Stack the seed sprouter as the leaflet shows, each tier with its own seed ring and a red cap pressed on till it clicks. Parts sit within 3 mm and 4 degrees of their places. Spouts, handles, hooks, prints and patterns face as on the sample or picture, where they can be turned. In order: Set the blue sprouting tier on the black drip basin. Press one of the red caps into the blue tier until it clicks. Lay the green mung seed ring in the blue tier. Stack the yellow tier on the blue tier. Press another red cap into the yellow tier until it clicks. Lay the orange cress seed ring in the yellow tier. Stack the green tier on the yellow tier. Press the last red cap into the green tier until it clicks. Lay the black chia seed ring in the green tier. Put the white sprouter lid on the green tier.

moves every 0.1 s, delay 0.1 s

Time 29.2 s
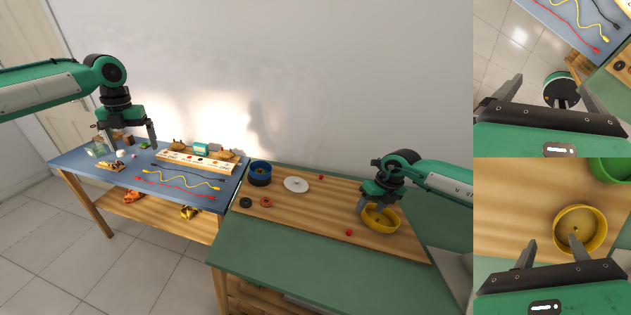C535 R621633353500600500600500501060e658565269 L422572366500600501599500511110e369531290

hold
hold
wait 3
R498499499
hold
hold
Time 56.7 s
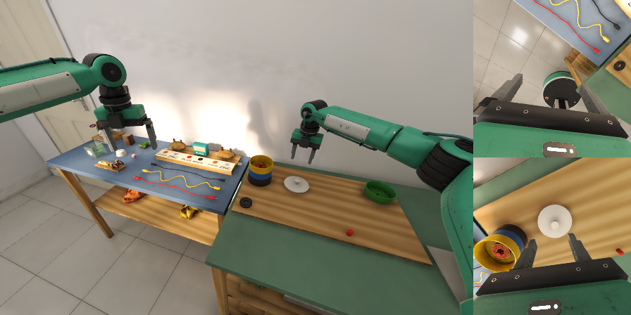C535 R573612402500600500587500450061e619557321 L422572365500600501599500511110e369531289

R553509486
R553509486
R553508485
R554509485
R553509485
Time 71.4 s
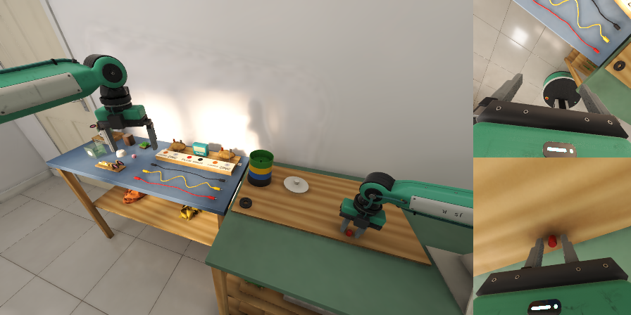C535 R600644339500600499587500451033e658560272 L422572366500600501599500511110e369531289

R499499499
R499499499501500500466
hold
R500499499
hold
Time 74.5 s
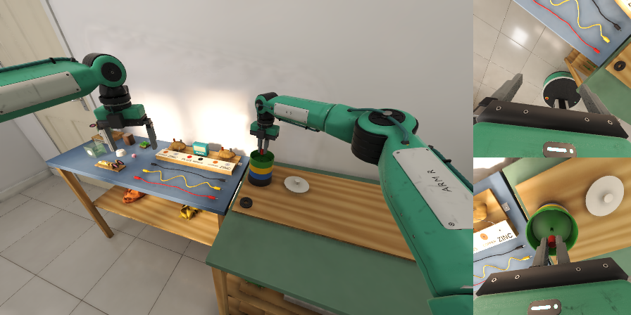C535 R530608413500600500587500451015e580545334 L422572365500600501599500511110e370531289

hold
hold
hold
hold
R502500498
hold
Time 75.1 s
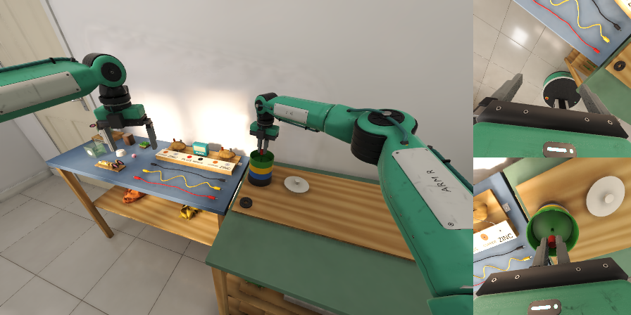C535 R530608413500600500587500451015e580545335 L422572365500600501599500511110e370531289

hold
hold
R501507500
R501515500
R502520500
R501520499
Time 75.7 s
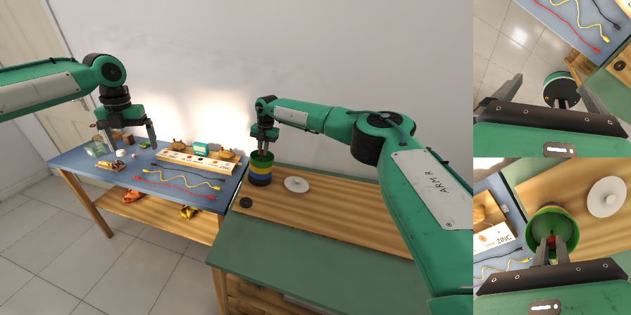C535 R530612414500600500587500451015e580547335 L422572365500600501599500511110e370531289

R501517499
R501513499
R501508499
hold
hold
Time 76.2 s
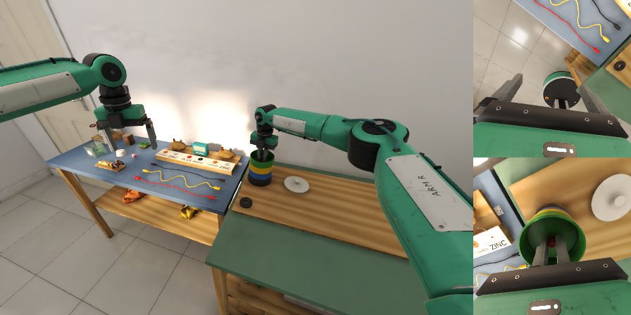C535 R530619414500600500587500451015e580551336 L422572365500600501599500511110e370531289

hold
R501500499
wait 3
R501500499500500500510
R501500499500500500508
R500499499
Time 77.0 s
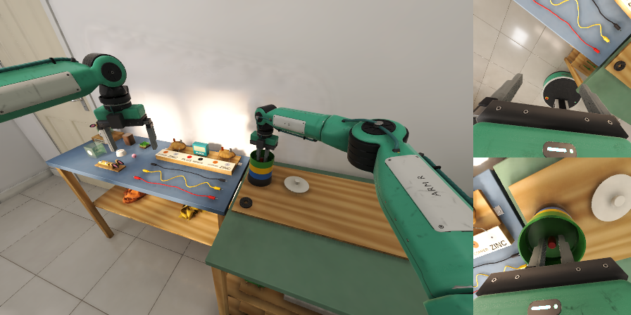C535 R530620414500600500587500451024e580551336 L422572365500600501599500511110e370531289

hold
R500496498
R500492498
R500488498
R500486498
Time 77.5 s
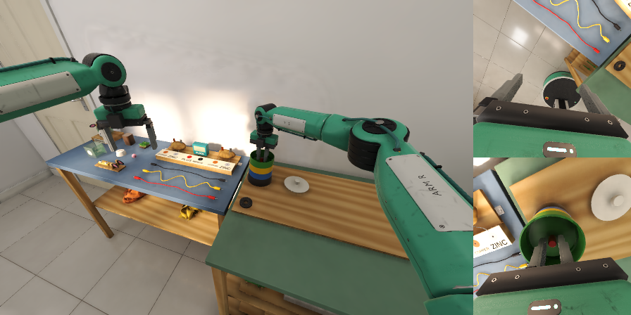C535 R530618414500600500587500451023e580551335 L422572365500600501599500511110e370531289

R501488498
R501493498
R501497499
hold
hold
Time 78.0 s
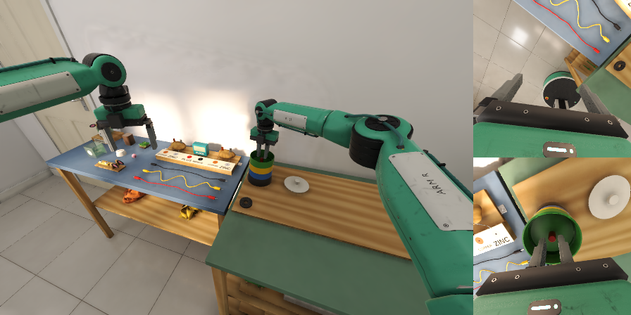C535 R530614414500600500587500451023e581549335 L422572365500600501599500511110e370531289

R500500498500500500477
R500501498
R501502499
R501503499
R501506499
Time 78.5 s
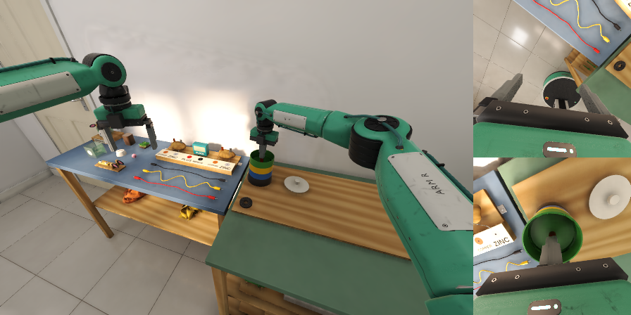C535 R530615414500600500587500451000e580549335 L422572365500600501599500511110e370531289

R501510499
R501515499
R501521499
R501525499 L501500501
R501528499
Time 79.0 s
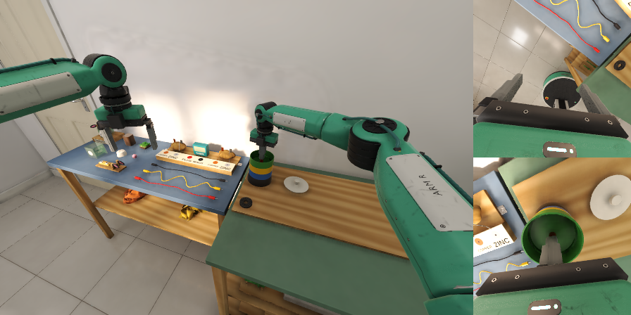C535 R530616415500600501587501451000e580551337 L422572366500600501599500511110e370531291

R501529499
R501525499
R501506498
R501486498
R501482498
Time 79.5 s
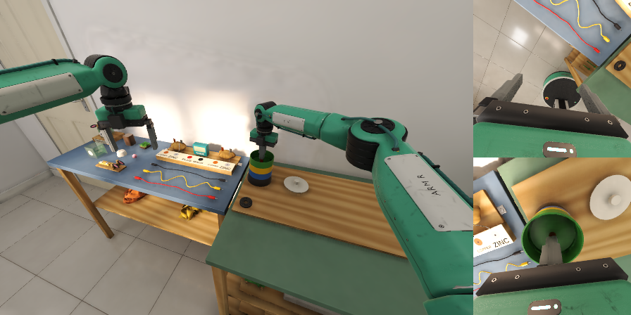C535 R530616414501600500587499451000e579551336 L422572366500600500599500511110e370531290

R501484496
R501493495
R501497498
R500498499500500500540
R498491495500500500540
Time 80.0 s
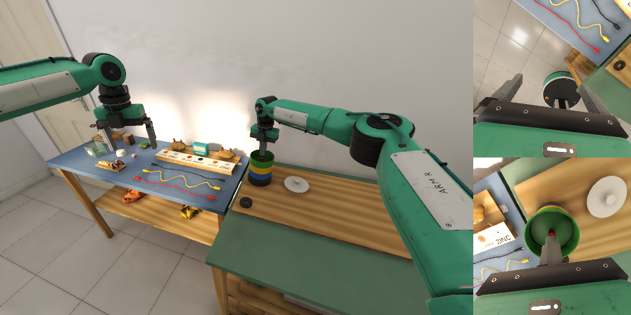C535 R530611414500600500587500451000e580548335 L422571365500600501599500511110e370531289

R495483487500500500540
R489488472500500500539
R482501459e517491494
R479511454e516493494
R479515453
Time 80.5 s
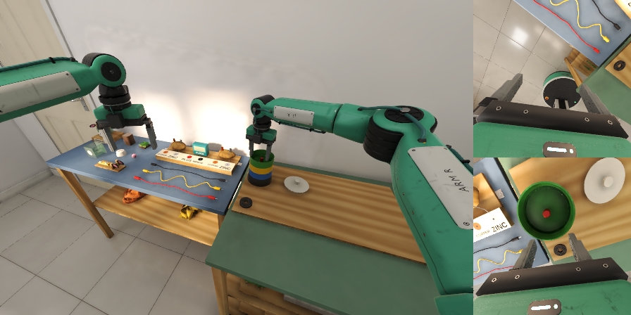C535 R524608401501600500587500451062e586543333 L422572365500600501599500511110e370531289

R479517453
R479519454
R481525458
R484532464
R490542476
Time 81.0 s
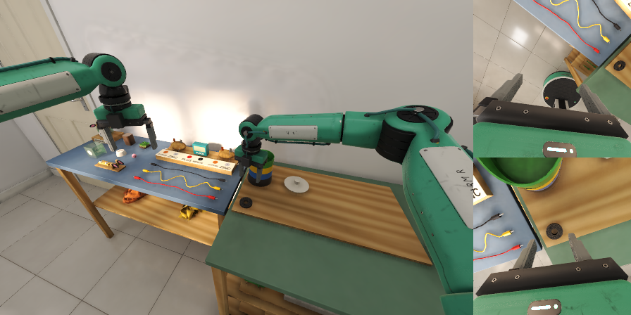C535 R514619378501600500587500451062e591542332 L422572365500600501599500511110e370531289

R495547488e495521505
R499542496e493519505
R500531499
R500516499
hold
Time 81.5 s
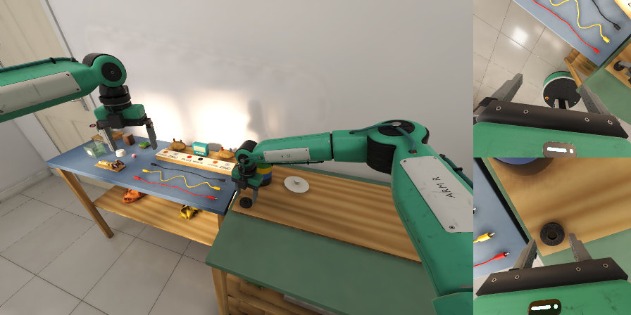C535 R511639374501600500587499451062e589551334 L422572365500600501599500511110e370531289

R501499499
hold
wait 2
R501505499
R501511499
R501514499
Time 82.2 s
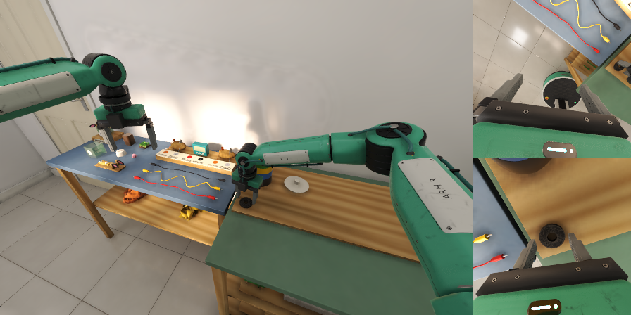C535 R512641374500600500587499451062e589552334 L422572365500600501599500511110e370531289

R501513499
R501508499
hold
R500499499
hold
R500499499501500501497
R501499499
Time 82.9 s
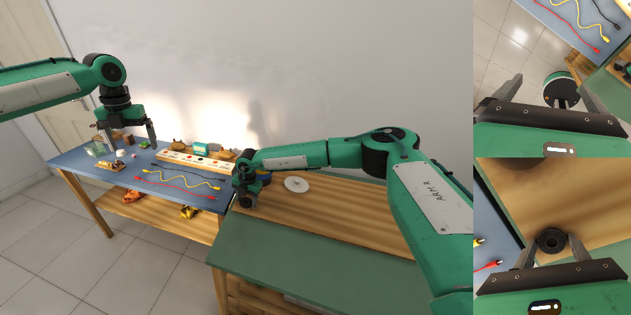C535 R511646373500600500587499451062e588555334 L422572365500600501599500511110e370531289

R501499499500500500497
hold
R500499499500500500497
hold
R501499499500500500497
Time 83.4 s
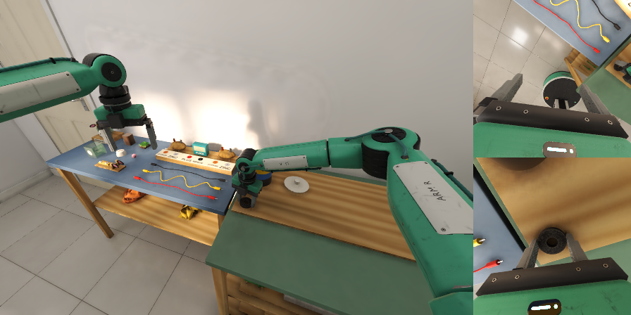C535 R511646373500600500587500451053e589556334 L422572365500600501599500511110e370531289

hold
R501497499500500500497
R501485499500500500497
R501471499500500500497
R500455499500500500497
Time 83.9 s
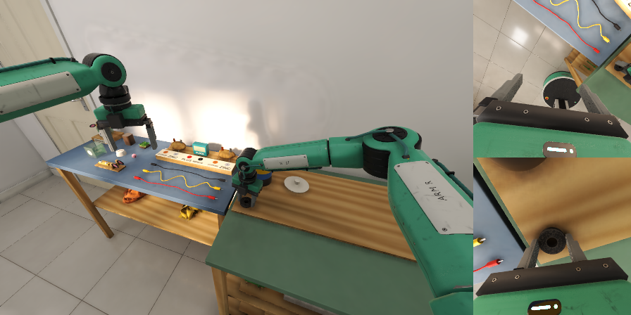C535 R512644373500600500587500451051e589554334 L422572365500600501599500511110e370531289

R501446499
R504442506500500500497e503472494
R508446515
R515458529500500500497
R521471541
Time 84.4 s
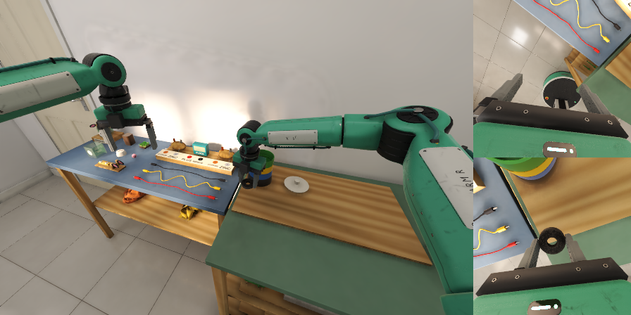C535 R513618377500600500587500451049e592542331 L422572365500600501599500511110e370531289

R525480549500500500497
R525484551
R525487550
R524490548501500500497
R519501538
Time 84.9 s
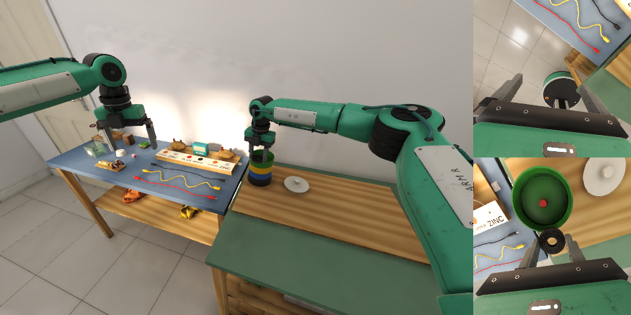C535 R524607401500600499587500451048e587542333 L422572365500600501599500511110e370531289

R513512525
R506512512
R503505504501500500497
R500500499
hold
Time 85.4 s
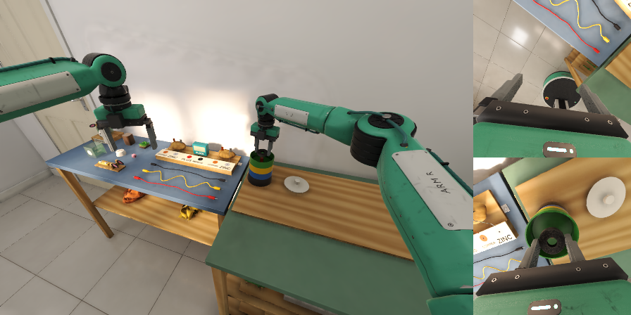C535 R530610414500600500587500451047e581547335 L422572365500600501599500511110e370531289

hold
hold
R500507498
R500514498
R500518498
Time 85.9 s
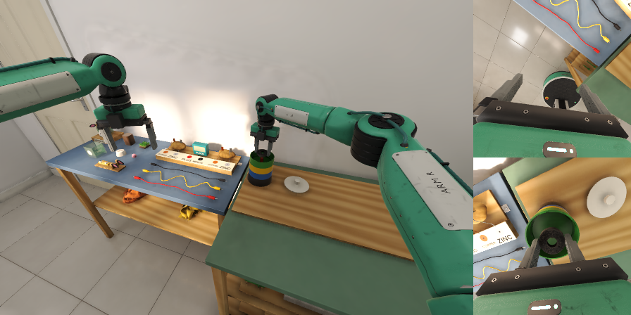C535 R530611414500600500587501451047e581548335 L422572365500600501599500511110e370531289

R501518499
R501518499e495509502
R501516499
R500509499
hold
